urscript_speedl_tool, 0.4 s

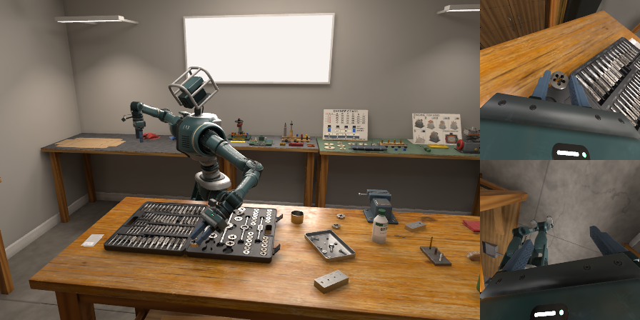R -654 516 2178, 0 100 -1, -45 1 89, 110. L -172 675 1181, -69 56 -46, -56 -1 83, 36. Base. Camera 756, 0 29 96, 100 1 0

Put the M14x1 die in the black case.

speedl(in_tool([0.000, 0.000, 0.000, 0.00, 0.00, 0.00]), a=5) # right
rq_move(0) # right
speedl(in_tool([-0.091, 0.058, -0.114, -0.33, 0.00, 0.24]), a=5) # left
rq_move(194) # left
set_base([0.000, 0.000, 0.000])
